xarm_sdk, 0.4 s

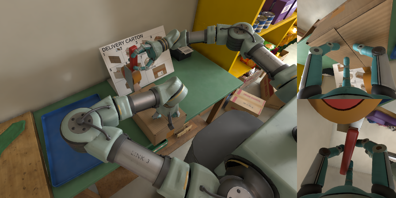R 624 111 293, 3 100 -9, -98 5 20, 48, tips 0 -11 147, 31 13 145, -36 36 146. L 401 95 131, 27 -14 -95, 0 99 -15, 42, tips 0 27 144, 24 -14 144, -28 -16 147. Base. Camera 103 377 733, 52 -35 -78, -57 -82 -2
right.set_servo_cartesian([624.3, 110.6, 292.8, 113.8, 77.1, -158.4])
right.set_gripper_position(287)
right.move_thumb(0.0, -11.3, 146.7)
right.move_index(31.1, 13.0, 144.7)
right.move_middle(-36.2, 35.9, 145.6)
left.set_servo_cartesian([401.1, 95.1, 131.3, -171.2, 15.3, -177.7])
left.set_gripper_position(249)
left.move_thumb(0.0, 26.8, 144.2)
left.move_index(23.9, -14.0, 144.4)
left.move_middle(-27.8, -15.7, 146.7)
base.move(0.0, 0.0, 0.0)

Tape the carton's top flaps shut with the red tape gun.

right.set_servo_cartesian([595.5, 110.6, 326.1, 130.7, 82.5, -141.2])
right.set_gripper_position(264)
right.move_thumb(0.0, 9.2, 134.9)
right.move_index(29.1, 11.6, 144.3)
right.move_middle(-45.9, 18.6, 145.7)
left.set_servo_cartesian([403.1, 95.2, 121.1, -170.8, 15.5, -177.7])
left.set_gripper_position(289)
left.move_thumb(0.0, 31.4, 146.1)
left.move_index(27.4, -15.2, 146.3)
left.move_middle(-27.4, -15.3, 146.3)
